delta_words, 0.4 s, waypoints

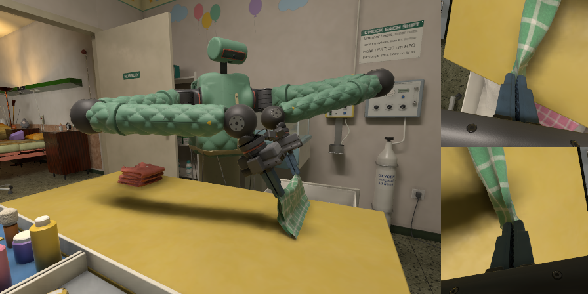R 146 209 557, 47 88 -7, 73 -43 -52, 2. L 253 209 744, 30 88 -37, -82 44 37, 2. Base. Camera 1143, 0 16 99, 100 2 0

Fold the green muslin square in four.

R left 28 down 16 away 15 tipnear 3 cw 1 tipright 5 close 2 L left 29 down 16 away 15 tipnear 3 ccw 1 tipright 5 close 2 B500500500
